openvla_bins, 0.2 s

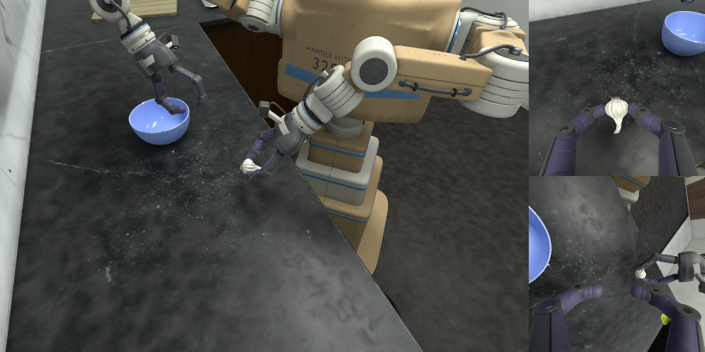R -154 -140 692, 51 72 47, 77 -13 -62, 36, tips 0 -27 130, 0 26 131. L -28 -22 690, -67 53 52, -7 -75 66, 29, tips 0 23 146, 0 -23 146. Camera 1401, -2 -68 -73

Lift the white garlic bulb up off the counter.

128 128 128 128 128 128 74 128 128 128 128 128 128 110 135 135 128 128 128 29 128 128 128 128 128 128
